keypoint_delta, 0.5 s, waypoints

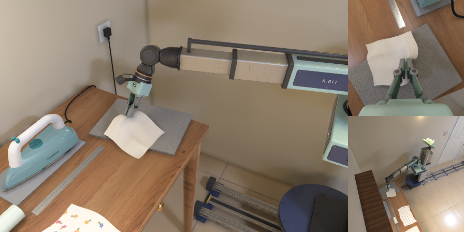R -165 698 885, -38 86 -33, -67 0 75, 3. Base. Camera 778, 0 63 78, 100 0 0

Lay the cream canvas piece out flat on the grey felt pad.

R507542583513501491504501494
